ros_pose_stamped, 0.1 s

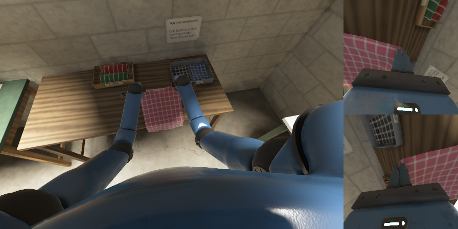R 706 -168 212, 62 0 -78, -78 0 -62, 6. L 705 87 209, 62 0 -78, 78 0 62, 2. Base. Camera 95 -13 932, 47 -9 -88, -19 -98 0
right_pose: {position: {x: 0.7062, y: -0.1676, z: 0.2116}, orientation: {x: -0.668, y: 0.667, z: -0.234, w: 0.230}}
right_gripper: {position: 0.0060}
left_pose: {position: {x: 0.7048, y: 0.0872, z: 0.2095}, orientation: {x: 0.667, y: 0.668, z: 0.234, w: 0.232}}
left_gripper: {position: 0.0021}
base: {forward: 0.0000, left: 0.0000, turn_left: 0.000}

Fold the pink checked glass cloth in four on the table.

right_pose: {position: {x: 0.7230, y: -0.1676, z: 0.2016}, orientation: {x: -0.669, y: 0.669, z: -0.230, w: 0.229}}
right_gripper: {position: 0.0043}
left_pose: {position: {x: 0.7220, y: 0.0881, z: 0.2005}, orientation: {x: 0.668, y: 0.669, z: 0.232, w: 0.231}}
left_gripper: {position: 0.0030}
base: {forward: 0.0001, left: 0.0002, turn_left: 0.000}
